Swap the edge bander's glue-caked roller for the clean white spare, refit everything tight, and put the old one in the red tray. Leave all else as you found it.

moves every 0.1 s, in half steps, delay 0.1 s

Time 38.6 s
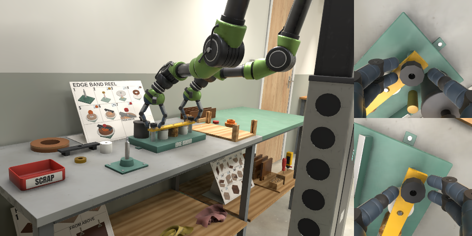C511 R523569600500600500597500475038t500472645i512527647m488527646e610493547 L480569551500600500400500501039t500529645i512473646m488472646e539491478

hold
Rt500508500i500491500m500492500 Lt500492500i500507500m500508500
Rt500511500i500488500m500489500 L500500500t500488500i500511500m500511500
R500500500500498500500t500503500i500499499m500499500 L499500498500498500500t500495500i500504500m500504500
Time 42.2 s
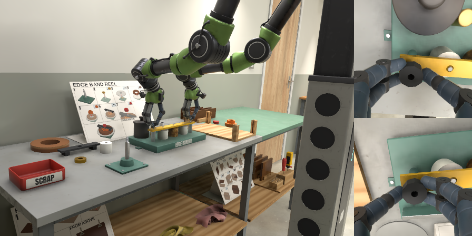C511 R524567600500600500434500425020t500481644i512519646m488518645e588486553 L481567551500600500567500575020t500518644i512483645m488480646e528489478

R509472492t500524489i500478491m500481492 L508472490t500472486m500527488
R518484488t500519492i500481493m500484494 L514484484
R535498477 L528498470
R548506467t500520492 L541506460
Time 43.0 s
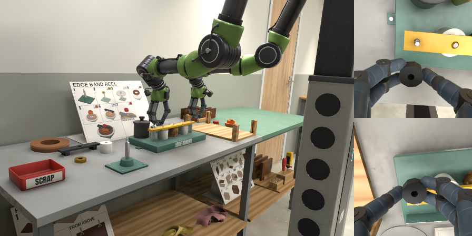C511 R532565594500600500434501425020t500481644i512519646m488518646e598490548 L487565544500600500567500575020t500518644i512483645m488480646e536492470

R508584495 L506582494
R503582498t500521491i500480492m500483493 L502580499
R502566499t500525489i500477490m500480492 L502564499
R503548498t500527486i500475488m500478490 L503548498
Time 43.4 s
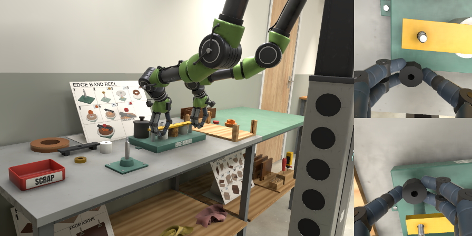C511 R534578593501600500434501425020t500481644i512519646m488518646e596490548 L489577542500600500567500575020t500518644i512483645m488480646e535492471

R505530497t500529486i500474488m500476490 L503530498
R503518498t500526487i500475489m500478490 L503518498
Rt500521492i500480492m500483493 Lm500528487
Rt500519493i500481493m500484494
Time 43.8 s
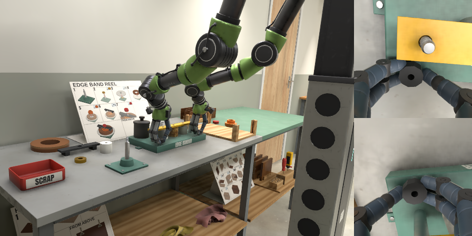C511 R534584592500600500434501425020t500481644i512519646m488518645e594489549 L489584542500600500567500575020t500518644i512483645m488480646e533491473

Rt500523490i500479491m500481492
Rt500526487i500476489m500479491
Rt500529485i500474488m500477490
L502500499
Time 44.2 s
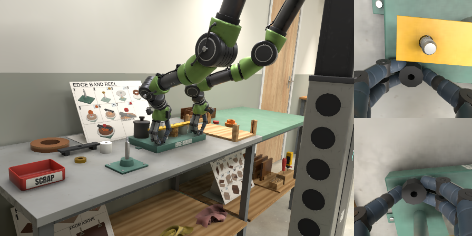C511 R534584592500600500434500425020t500481644i512518645m488517645e593488549 L489584542500600500567500575020t500518644i512483645m488480646e533491473

Rt500522490i500480492m500482493 Lt500479491i500517494m500521491
Rt500508497i500493498m500494498 Lt500492498i500506499m500508498
R502500499t500499500i500501500m500501500 L502498499t500501500i500499500m500499500
Rt500498500i500502500m500502500 L502496499t500502500i500498500m500498500
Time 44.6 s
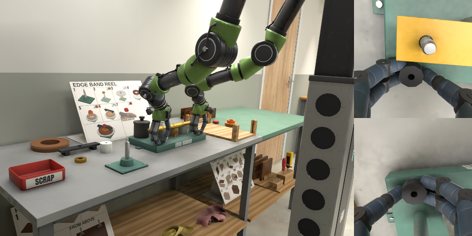C511 R534584592500600500434500425021t500480644i512519646m488518645e593488549 L489584542500600500567500575021t500519644i512482646m488480646e533491473

R502498499t500497500i500503500m500503500 Lt500502500i500497500m500497500
Rt500497500i500504500m500504500 L502496499t500503500i500496500m500496500
R502496499t500491501i500509501m500510501 L502494499t500509500i500491500m500492500
R503492498t500493501i500511501 L502490499m500494500
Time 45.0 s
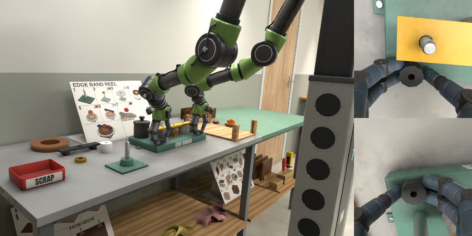C511 R534584593500600500434500425027t500477644i512522646m488521645e593489549 L489584542500600500567500575027t500522644i512479646m488476646e533491473

R503486498t500495501i500507501 L502482499t500506501i500494501
R503466498i500502500 L502462499
R502446499 L502438496500498500500
R500422500500498500500t500499500 L502416492500488500500i500499500
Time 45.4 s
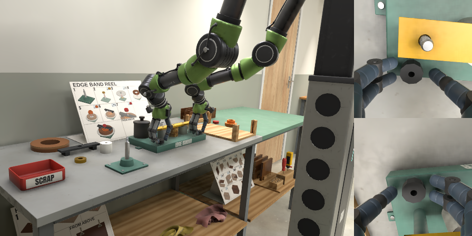C511 R534583592500600500434501425043t500470645i512531647m488529646e595489549 L489582542500600500567500575043t500530645i512471646m488470646e534491472

R499410498500494500500 L500406481500474500500
R488412493500476500500 L495414463500446500500
R474426486500452500500 L493428445500418500500
R455452479500420500500 L490444430500396500500
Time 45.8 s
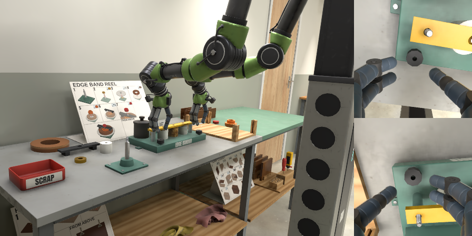C511 R534570592500600500436500423044t500469645i512530646m488530646e600491547 L489568540500600500557500582043t500531645i512470647m488470646e539494466

R440474474500394500500 L490456426500388500500
R431488471500378500500 L490466437500404500500
R424494468500368500500 L494474454501426502500
R423498469501366502500 L497484473501456502500
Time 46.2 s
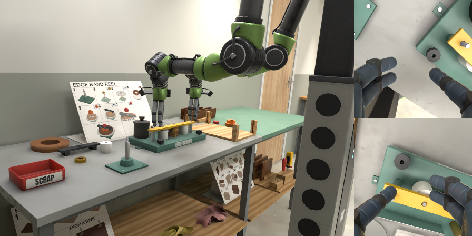C511 R525564589501600500481500402044t500469645i512530646m488530646e602492544 L487561529500600500505500600043t500531645i512470647m488470646e551495455

R423500469501366502500
R430508473501380502500
R441516479500398504500
R460530486500430504500 L502500499500498500500
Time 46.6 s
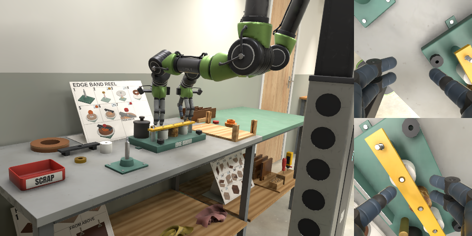C511 R513564584502600500550499413044t500469645i512530646m488530646e602492543 L486559526500600500486500599043t500531645i512470647m488470646e554495452

R477540491499458503500
R490544495
R498540497
R501530497
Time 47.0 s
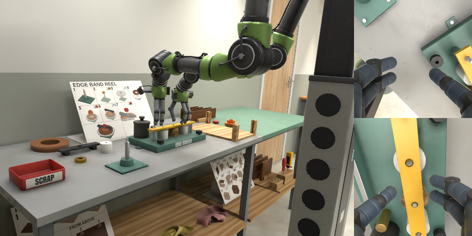C511 R508570582501600500574500433044t500469645i512530646m488530646e600491544 L486559526500600500485500599043t500531645i512470647m488470646e554495452

R502518499
R502510499
hold
hold
